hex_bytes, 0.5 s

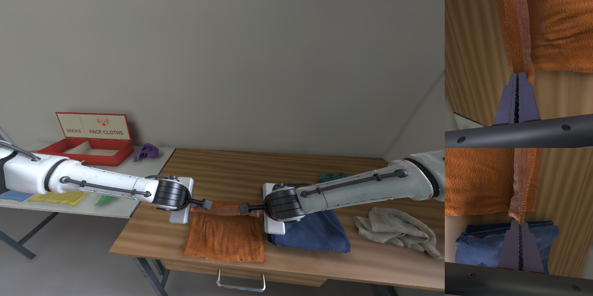R 148 487 345, 4 84 54, 8 -54 84, 2. L -115 494 378, 5 84 54, -8 54 -84, 2. Base. Head 5 32. Camera 1386, 0 53 85, 100 0 0

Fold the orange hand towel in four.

7FF5AC84770C805800FFF805A408328F48057E7FFF800800800800800
